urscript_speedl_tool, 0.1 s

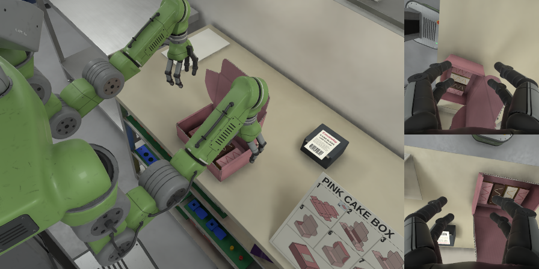R 141 869 627, 5 100 7, -76 -1 65, 81, tips 18 -52 147, 18 45 147, -18 44 147, -18 -44 147. L -48 874 937, 9 99 -13, 54 7 84, 77, tips 19 48 147, 18 -44 147, -18 -42 147, -18 40 147. Base. Camera 1958, 2 79 61, 100 -2 0

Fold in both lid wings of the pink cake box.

speedl(in_tool([-0.063, 0.004, -0.013, -0.03, 0.09, -0.09]), a=5) # right
rq_move(128) # right
set_thumb([0.000, 0.027, 0.000]) # right
set_index([0.000, -0.032, 0.000]) # right
set_middle([0.000, -0.033, 0.000]) # right
set_ring([0.000, 0.029, 0.000]) # right
speedl(in_tool([-0.007, 0.164, -0.020, 0.17, 0.08, 0.68]), a=5) # left
rq_move(133) # left
set_thumb([0.000, -0.022, 0.000]) # left
set_index([0.000, 0.033, 0.000]) # left
set_middle([0.000, 0.026, 0.000]) # left
set_ring([0.000, 0.000, 0.000]) # left
set_base([0.000, 0.000, 0.00])
